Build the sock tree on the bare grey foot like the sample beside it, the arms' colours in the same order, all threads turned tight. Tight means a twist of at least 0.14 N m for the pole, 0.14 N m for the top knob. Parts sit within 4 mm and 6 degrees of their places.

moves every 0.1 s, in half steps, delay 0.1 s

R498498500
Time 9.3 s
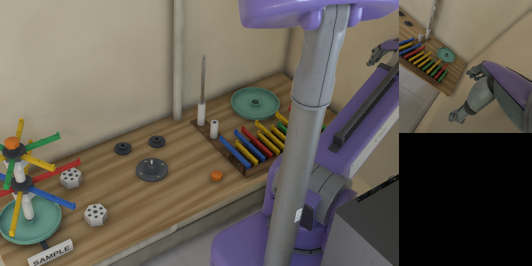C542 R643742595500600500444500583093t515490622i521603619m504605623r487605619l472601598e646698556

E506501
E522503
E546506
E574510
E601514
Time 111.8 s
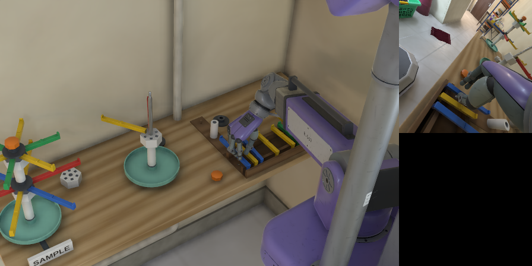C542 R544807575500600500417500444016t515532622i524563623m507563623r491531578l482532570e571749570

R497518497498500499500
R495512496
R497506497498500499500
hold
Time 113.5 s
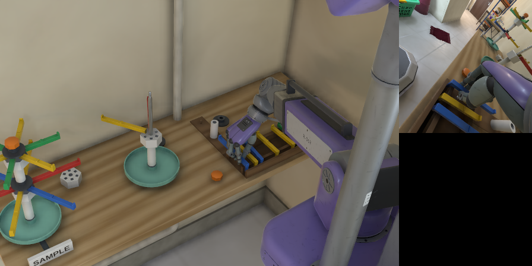C542 R543808574500600500417500445007t515536621i524558622m506558623r492530574l483531565e570752570

R440428506500550500500r500499496l501499496
R413434507500572500500r500499496l500499496
R405440508500580500500
R400444512501580503500r500499496l500500498
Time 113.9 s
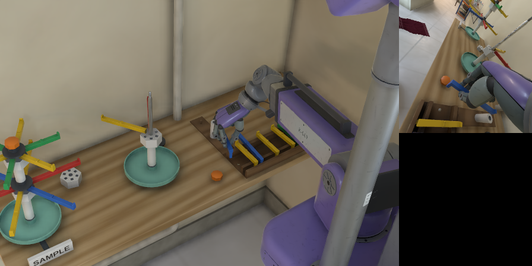C542 R530794576501600499402501480006t514536622i524557622m505558622r492529569l484530559e565739563

R396446521501580503500r500500496l500501498
R396446521501580503500
R399444514502582501500
R404444503504582502500t503521491r500500497
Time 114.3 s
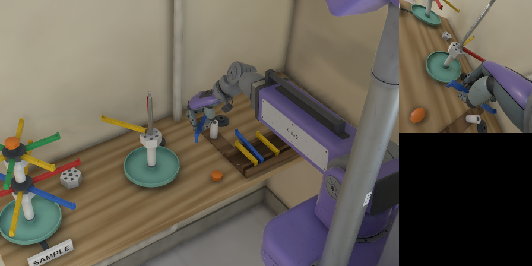C542 R508783579501600498407502537006t514536622i524557622m505558622r492528566l483531557e550730553

R411446493504578502500
R421462486503566503500
R432486485503546503500
R455502489502526501500
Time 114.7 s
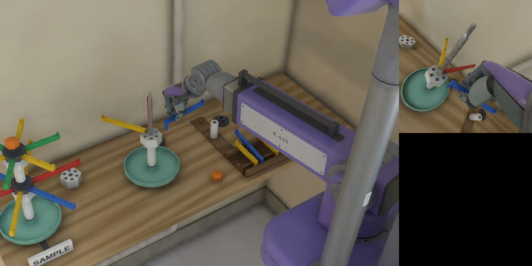C542 R491774578500600499437501578006t514536622i524557622m505558622r492528565l483531556e530722542

R478504495
hold
R503500499501500503500
hold
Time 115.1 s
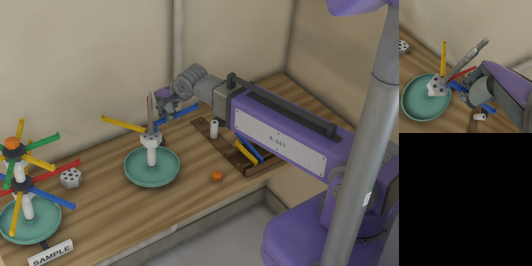C542 R486775577500600500443500582006t514536622i524557622m505558622r492528565l483531556e523723539

hold
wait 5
R504498500
hold
hold
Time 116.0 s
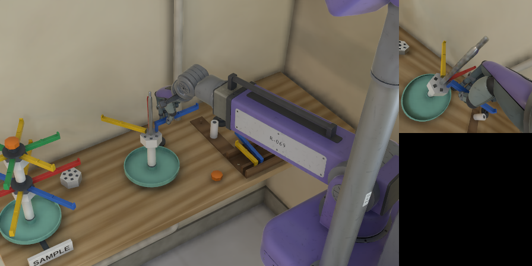C542 R486775577499600500443500582006t514536622i524557622m505558622r492528565l483531556e524723539

R502498501
hold
R502498501498500499500
R500502504497498497500
R498506505495498496500
R499508506495498496500
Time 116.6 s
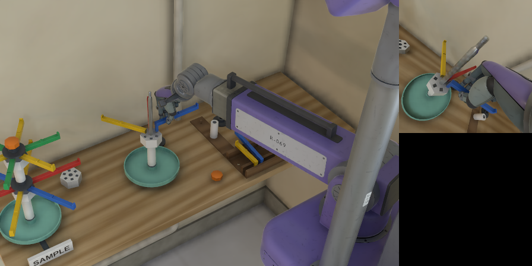C542 R486775577501600499443502582006t514536622i524557622m505558622r492528565l483531556e523723540

R500508504
R501508503
R502510501
hold
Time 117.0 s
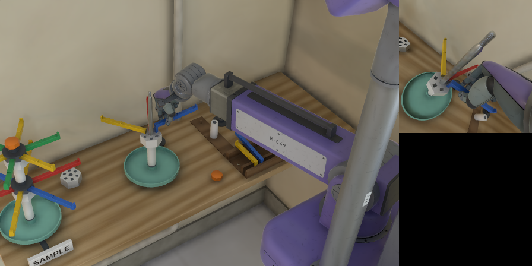C542 R486777578503600497442504582006t514536622i524557622m505558622r492528565l483531556e522724542

hold
hold
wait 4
R503506499505500502500
R503512497507500503500
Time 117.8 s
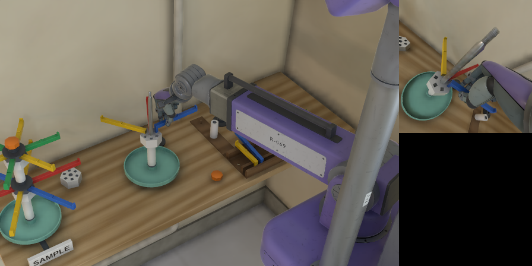C542 R486778578502600497442504582006t514536622i524557622m505558622r492528565l483531556e522725542

R503516497505500502500
R502514501502498501500
R497508507502482501500
R490502513499464502500
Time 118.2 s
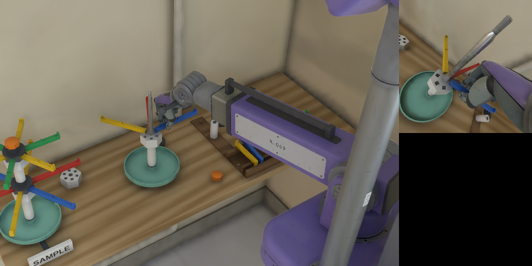C542 R486781578501600500442500581006t514536622i524557622m505558622r492528565l483531556e523728540

R484498517499448502500
R479498517500436500500
R476498515500428500500
R470498513499422502500
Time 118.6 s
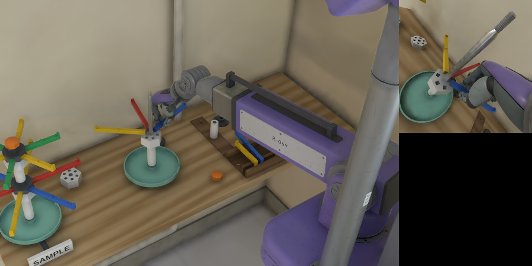C542 R482782581501600501418500557006t514536622i524557622m505558622r492528565l483531556e524729549

R464498508499414502500
R462498503499410502500
R462498496499410502500
R463498490498412499500
